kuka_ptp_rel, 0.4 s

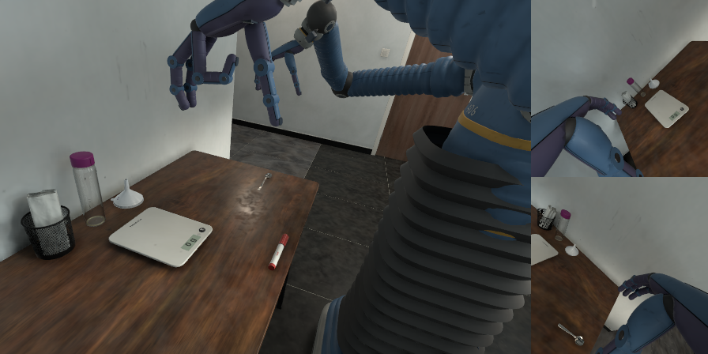R joints 71 33 -56 122 50 -107 69, 631 -61 368, -3 2 -100, 100 0 -3, 116, tips 15 -27 139, 23 111 142, 6 111 142, -11 112 137. L joints 35 81 -11 127 74 -85 38, 547 481 424, 0 0 -100, -100 0 0, 116, tips 15 26 139, 24 -109 142, 6 -109 142, -9 -32 71. Torso joints 411. Camera 387 824 521, 24 -85 -46, -94 -33 12

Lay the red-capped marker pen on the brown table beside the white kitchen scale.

R: PTP_REL {A1 1.93, A2 2.90, A3 1.79, A4 -6.33, A5 16.35, A6 7.17, A7 1.39}
L: PTP_REL {A1 -6.90, A2 0.83, A3 -1.54, A4 4.81, A5 -5.90, A6 5.07, A7 6.16}
L: GRIP(90.4)
L: SET_thumb({thumb_x 0.0, thumb_y -11.7, thumb_z 3.0})
L: SET_index({index_x -0.1, index_y 13.7, index_z 0.0})
L: SET_middle({middle_x -0.1, middle_y 14.3, middle_z -0.1})
SET_torso({t1 -1.5})
